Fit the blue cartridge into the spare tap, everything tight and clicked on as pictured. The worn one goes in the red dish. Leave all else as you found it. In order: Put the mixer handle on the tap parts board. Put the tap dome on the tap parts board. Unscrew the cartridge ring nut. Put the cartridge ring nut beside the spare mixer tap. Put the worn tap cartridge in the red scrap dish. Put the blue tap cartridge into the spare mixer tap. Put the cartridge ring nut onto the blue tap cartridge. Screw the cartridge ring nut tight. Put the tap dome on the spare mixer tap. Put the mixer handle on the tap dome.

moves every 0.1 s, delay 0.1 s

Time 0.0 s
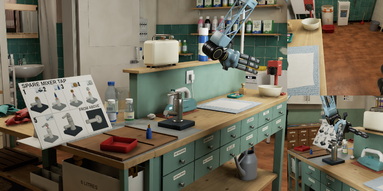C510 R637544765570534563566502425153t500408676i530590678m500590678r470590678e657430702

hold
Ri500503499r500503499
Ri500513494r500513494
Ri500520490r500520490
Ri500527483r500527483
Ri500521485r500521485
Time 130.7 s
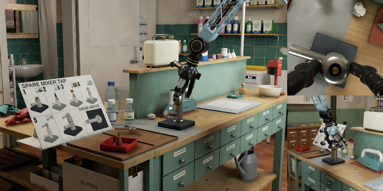C510 R545579716466592517539497592044t500465675i530595676m500532678r470595676e639430670

R501505500
R500506500
R500506500
R500505500
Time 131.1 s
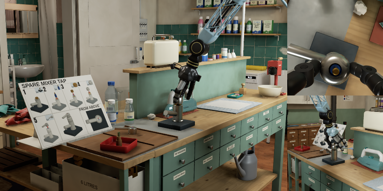C510 R545581716466592517539497592044t500465675i530595676m500532678r470595676e638431670

R500504500
R500505500
R500506500
R500507500
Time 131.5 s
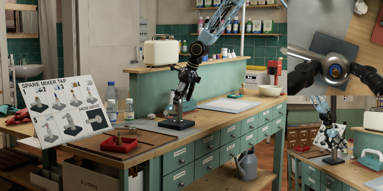C510 R545583716466592517539497592043t500465675i530595676m500532678r470595676e637432671

R500509500500500500500
R501510500
R501511500
hold
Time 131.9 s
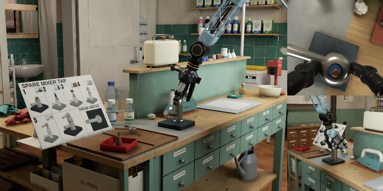C510 R545583716465592517539497592043t500466675i530595676m500532677r470595676e636432671

hold
R500509500t500512497m500481495
R500508500t500500501m500499500
R500506500t500499500m500500501
R500504500
R500499500t500500499m500499500
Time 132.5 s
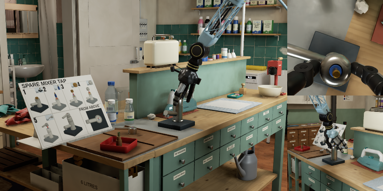C510 R545584716466592517539497592048t500464675i530595676m500535678r470595676e636432671

R501497500t500499499m500500499
R500498500t500495500i500502499m500504499r500502499
Rt500490500i500515492m500509499r500515492
Rt500490501i500519489m500510500r500522487
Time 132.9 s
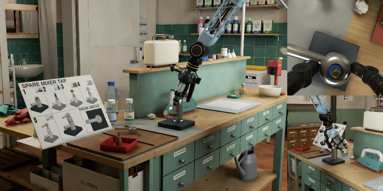C510 R545584716466592517539497592052t500461675i530596676m500537678r470596676e636432671

Rt500494501i500519488m500506500r500522486
Ri500516489r500514490
R500498500t500502500i500512490m500498500r500510492
R500489500i500507494m500497500e507495499
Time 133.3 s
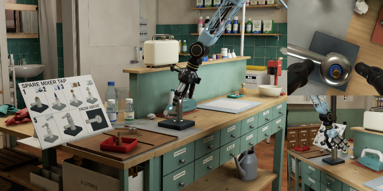C510 R545584716466592517539497592067t500454676i530619661m500544678r470621661e636432671

R500477500t500510499i500499501m500486498r500500499e513490496
R500464500t500502500i500502499m500498500r500502498e520484492
R497456497t500507499i500499501m500491499r500501499e522483489
R486464489500498500500t500498500i500502498m500505501r500505496e512490488
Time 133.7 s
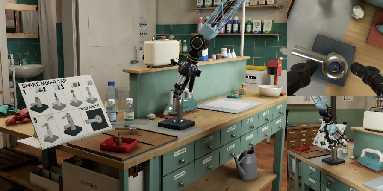C510 R544572716465592517539498592054t500459675i530623658m500537677r470620661e641428669

R474479480500496500500m500504501e498499489
R465498474500495499500t500497501e484509491
R463510471500495499500e476515492
R462515470500494500500
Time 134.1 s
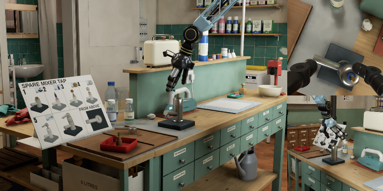C510 R533565707465592515533497594059t500458676i530624657m500540678r470625657e642427664

R463515471500494501500
R463515471500494501500
R463516471500495501500
R462516470500495502500
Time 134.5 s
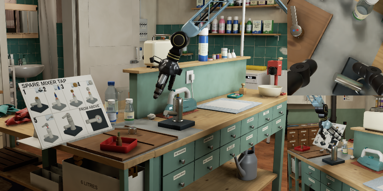C510 R516572694464593512525497597060t500457676i530625657m500540678r470625657e630435661

R462515470500494502500
R463515471500494501500
R464517472500495501500
R466522473500495502500
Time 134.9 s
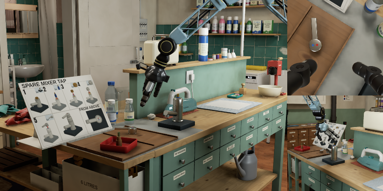C510 R500579681462592509517497599060t500457676i530625657m500540678r470625657e619445657

R470528477501496502500
R479532484500497501500
R487534489500498501500
R494528497
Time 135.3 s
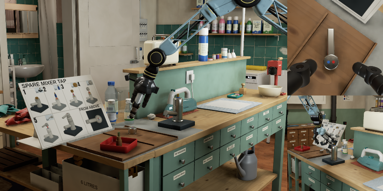C510 R488591672462592507511497599060t500457676i530625657m500540678r470625657e608458654

R499519499
R501509500
R501503501
hold
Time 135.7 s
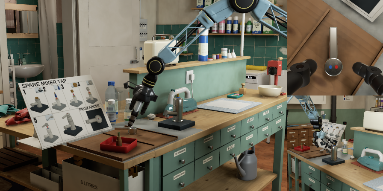C510 R487599672461592507511497599060t500457676i530625657m500540678r470625657e604464653

hold
R502511500500497500500t500502500m500498500
R502521500500495500500t500501500m500499500
R501525501t500507499i500497503m500490498r500498502
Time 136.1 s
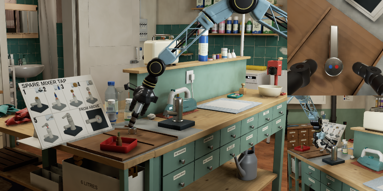C510 R488602672461592506508497600058t500458676i530625657m500539678r470625657e604464654

R500519500t500502500i500501500m500499500r500499500
R501510500t500504500i500500501m500496500
Rt500500501i500501499m500502501r500501499
Rr500503497
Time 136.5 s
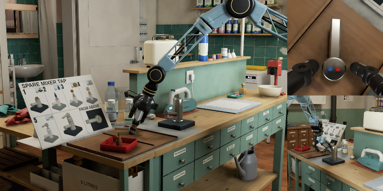C510 R488609672460592506507497600050t500462676i530624658m500535678r470620661e601469656

Rt500499500r500503497
Rt500502499m500498500r500504497
Rt500506499m500495500
Rt500505500
Rt500505500m500495500
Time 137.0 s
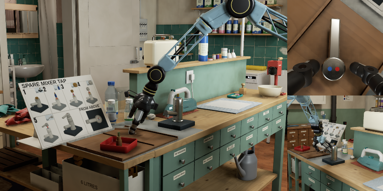C510 R488609672460592506507497600048t500463676i530625657m500534678r470623659e601469656

Rt500504500m500495500
Rt500499500m500495500
Rm500495500
Rt500505499i500499501m500494498
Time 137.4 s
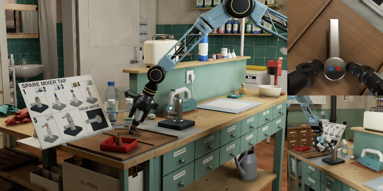C510 R488609672460592506507497600038t500467676i530625657m500529678r470624657e601469656

Rt500516496i500495504m500479493r500494505
Rt500525492i500493506m500467485r500493506
Rt500527490i500493506m500463482r500492506
Rt500527490i500492506m500461482r500492506
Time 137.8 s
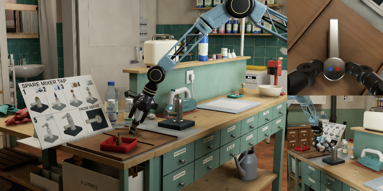C510 R488609672460592506507497600034t500469675i530621660m500526677r470620661e601469656

Ri500492506r500492506
Ri500492506r500492505
Ri500492505r500492505
R500498500i500492505r500492505
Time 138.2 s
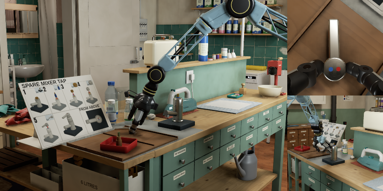C510 R488609672460592506507497600033t500470675i530612667m500526677r470611668e601469656

R501492500r500492505
R501483500500499500500i500494503r500492505
R503471502500498500500e512481509
R508462507500497500500i500495502r500496502e517475514
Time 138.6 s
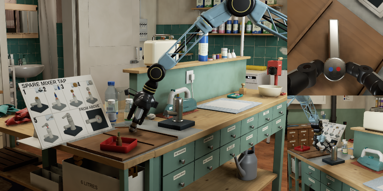C510 R488605672460592506506497600033t500470675i530603672m500526677r470601674e603467656

R518461516500493499500i500495502
R527465522499489498500i500495502
R532472528499487498500e529472540
R534476530499486499500r500499500e529475535
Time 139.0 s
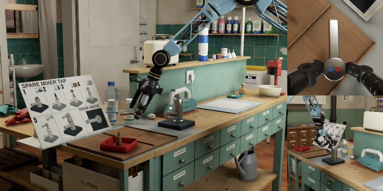C510 R495590677461592502496496600033t500470675i530597675m500526677r470597676e612455666

R535478529499485499500e528477529
R535478530499485499500e528479527
R535478531499485499500r500499500e528481526
R536478531498485499500e530483529
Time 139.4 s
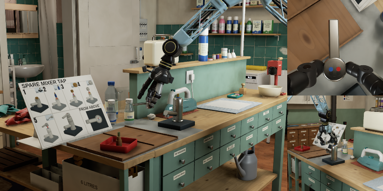C510 R510580690462592494475497597033t500470675i530595676m500526677r470596676e625444678

R537478531498484500500
R537478532498484500500
R537478532498485500500
R537478531498485501500
